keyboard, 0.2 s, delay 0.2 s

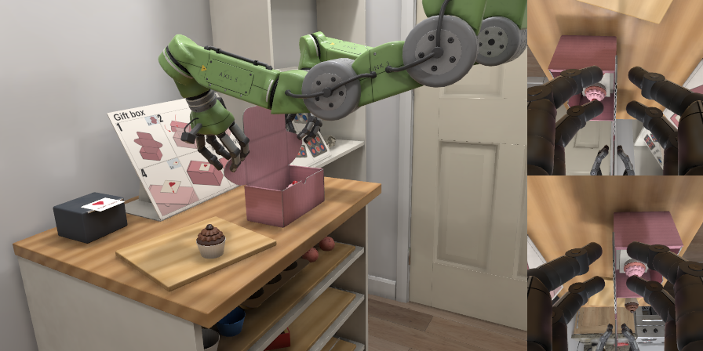R 77 255 1260, -25 90 -36, 83 0 -56, 22, tips 18 -19 147, 18 19 146, -18 19 146, -18 -19 146. L -92 251 1016, 25 90 36, -82 0 57, 22, tips 19 19 147, 18 -19 147, -18 -19 146, -18 20 146. Base. Camera 414, -2 28 96, 100 6 0

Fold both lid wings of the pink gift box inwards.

R> x1 L> x1
